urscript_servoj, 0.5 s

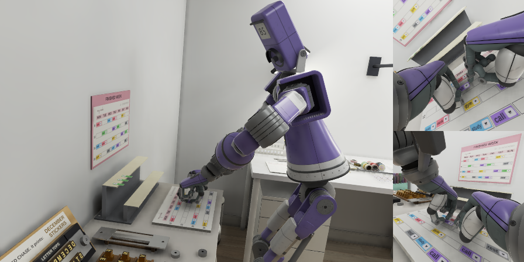R joints 54 10 -87 88 -40 -35 113, 403 223 37, 21 66 -72, 83 27 49, 0, tips 21 44 80, 17 47 124, 6 43 74, -10 40 66. L joints 88 69 -116 120 5 -52 95, 406 273 17, 5 5 -100, -100 -3 -5, 0, tips 18 -34 106, 19 -55 108, 6 -44 68, -10 -41 61. Torso joints 477. Base. Camera 246 1287 519, 14 -97 -21, -98 -16 8
servoj([0.9399, 0.1806, -1.5242, 1.5350, -0.6900, -0.6023, 1.9693]) # right
rq_move(255) # right
set_thumb([0.021, 0.044, 0.080]) # right
set_index([0.017, 0.047, 0.124]) # right
set_middle([0.006, 0.043, 0.074]) # right
set_ring([-0.010, 0.040, 0.066]) # right
servoj([1.5295, 1.1968, -2.0190, 2.0957, 0.0882, -0.9108, 1.6660]) # left
rq_move(254) # left
set_thumb([0.018, -0.034, 0.106]) # left
set_index([0.019, -0.055, 0.108]) # left
set_middle([0.006, -0.044, 0.068]) # left
set_ring([-0.010, -0.041, 0.061]) # left
set_torso([0.477])
set_base([0.000, 0.000, 0.0000])

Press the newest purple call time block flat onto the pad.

servoj([0.9203, 0.1120, -1.5276, 1.4303, -0.7592, -0.5800, 2.0251]) # right
set_index([0.017, 0.048, 0.124]) # right
servoj([1.5070, 1.1760, -2.0160, 2.0653, 0.0646, -0.8963, 1.6821]) # left
rq_move(255) # left
set_thumb([0.018, -0.035, 0.105]) # left
set_index([0.019, -0.053, 0.107]) # left
set_base([0.000, 0.000, 0.0001])
